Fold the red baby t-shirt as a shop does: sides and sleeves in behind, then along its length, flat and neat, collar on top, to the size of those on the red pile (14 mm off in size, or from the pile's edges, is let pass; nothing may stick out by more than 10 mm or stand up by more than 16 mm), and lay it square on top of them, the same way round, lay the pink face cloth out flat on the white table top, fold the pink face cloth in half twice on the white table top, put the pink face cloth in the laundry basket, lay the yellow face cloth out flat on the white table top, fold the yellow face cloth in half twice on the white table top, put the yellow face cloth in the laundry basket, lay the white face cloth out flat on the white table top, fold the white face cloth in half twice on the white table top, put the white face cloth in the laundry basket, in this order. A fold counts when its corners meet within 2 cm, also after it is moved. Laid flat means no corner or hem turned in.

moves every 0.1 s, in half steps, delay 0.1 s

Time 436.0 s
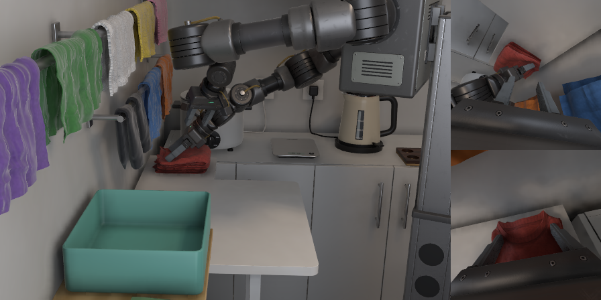C518 R458652719425566502503500600097e566586742 L481617688466582546411487457045e482548598

R500500500500500500500
hold
hold
R500504500
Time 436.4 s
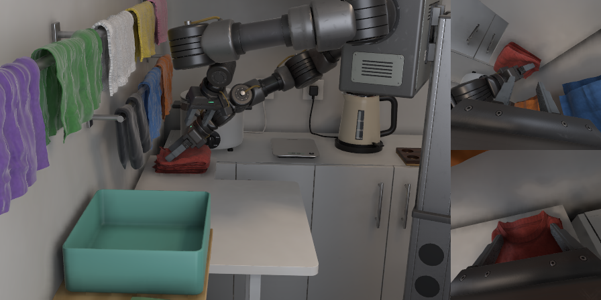C518 R458652719425566502503500600097e567586743 L481617688466582546411487457045e482548598

hold
hold
R501502498501500498500
hold
hold
R500504500
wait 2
R500500500
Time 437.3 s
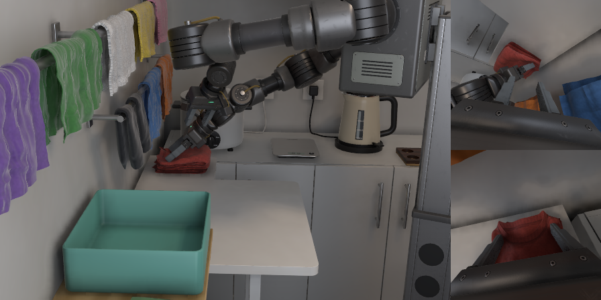C518 R458652719425567502503500600097e566586742 L481617688466582546411487457045e482548598

R500486500
R500470500
R500460500
R500456500
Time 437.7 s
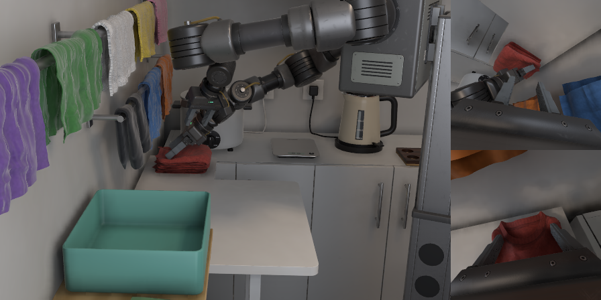C518 R458649719426567502503500600097e567585744 L481618688466582546411487457045e482548598

R500456500
R498460499
R500474500
hold
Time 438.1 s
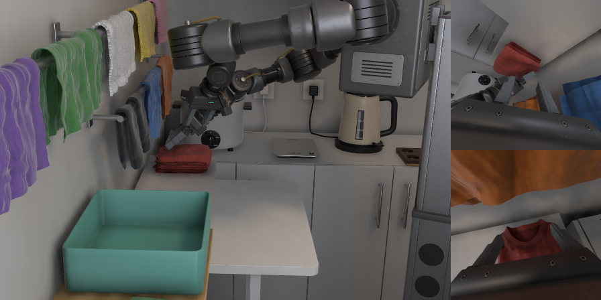C518 R458641719426567502503500600097e567582747 L481617688466582546411487457045e482548598

hold
hold
R514500497500500500497
R528500495500500500492
R539504493
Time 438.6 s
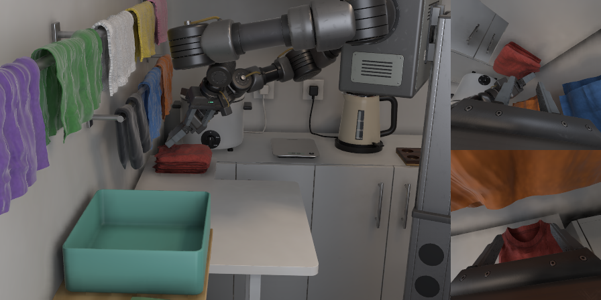C518 R459640719426567502503500600097e567581748 L481618688466582546411487457045e482548598

R539502493500502500496
R541504494
R535504495
R524512497
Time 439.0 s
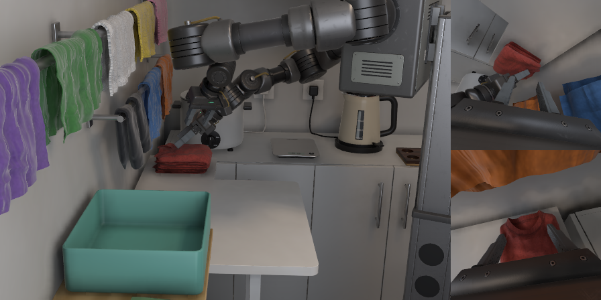C518 R467640718426567503504500600085e572584752 L481617688466582546411487457045e482548598

R509520497
R503526499
R500524500
R500524500
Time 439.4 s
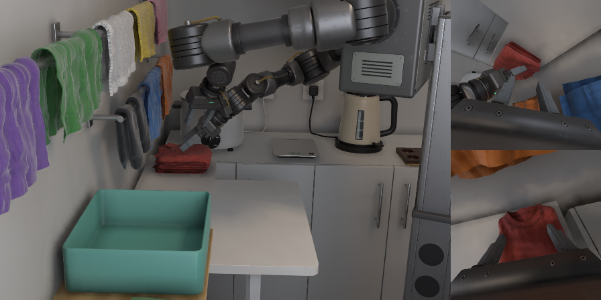C518 R470644717426567503504500600085e574585753 L481617688466582546411487457045e482548598

R500522500
R502518501
R501510503
R499504504
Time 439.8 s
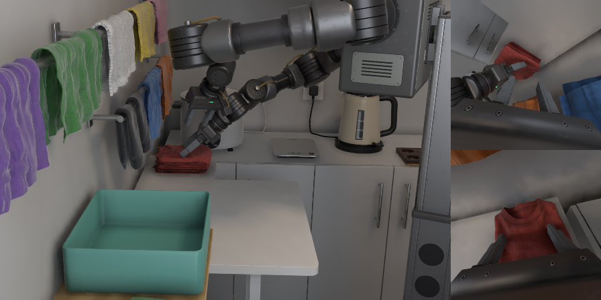C518 R470648717426567503504500600085e574587752 L481618688466582546411487457045e482548598

R499504504
R499504504
R499504504
hold
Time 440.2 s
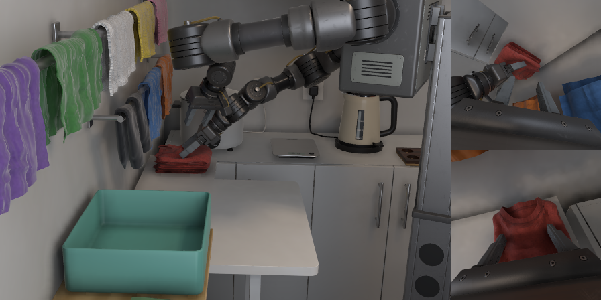C518 R469649718426567503504500600085e575587752 L481618688466582546411487457045e482548598

hold
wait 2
R502502501
R502506501
R502510501
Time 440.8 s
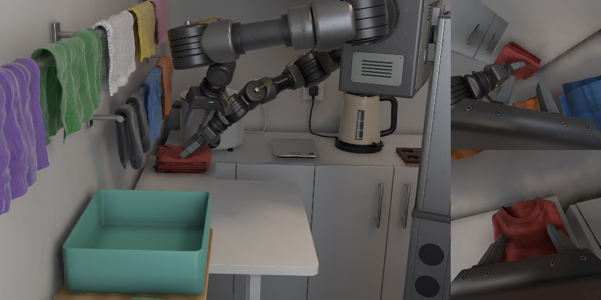C518 R469649719426567503504500600085e575587752 L481618688466582546411487457045e482548598

R500510500
R502512501498498499500
R502512501
R501512503
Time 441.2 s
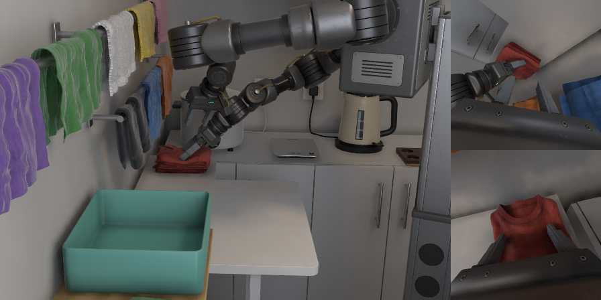C518 R470651719426567502503500600085e575587751 L481617688466582546411487457045e482548598

R500500500500500500500
hold
hold
hold
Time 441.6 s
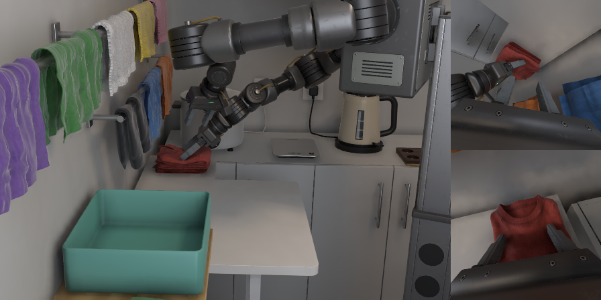C518 R470651719425567502503500600085e575587751 L481618688466582546411487457045e482548598

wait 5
R502500501
R502488501
R501474503
R499464502
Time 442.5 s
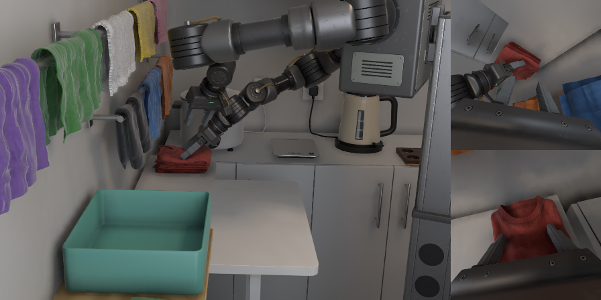C518 R470650719426567502503500600085e575587752 L481617688466582546411487457045e482548598

R498460499
R500460500
R506460499500500500494
R534462500
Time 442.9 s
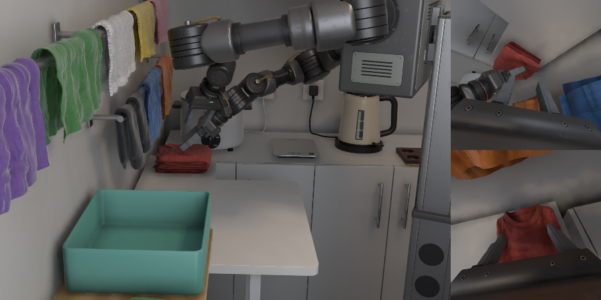C518 R470642719426567502503500600085e575584754 L481618688466582546411487457045e482548599

R566464500500500500492
R589466501
R593466499500500500493
R593466499
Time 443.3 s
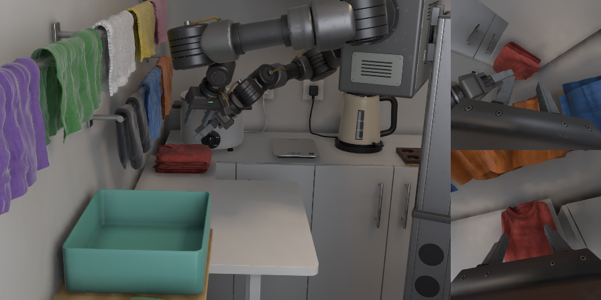C518 R482635719426567502503500600067e582583762 L481618688466582546411487457045e482548598

R592468498500500500494
R592468498
R586468499
R559480499
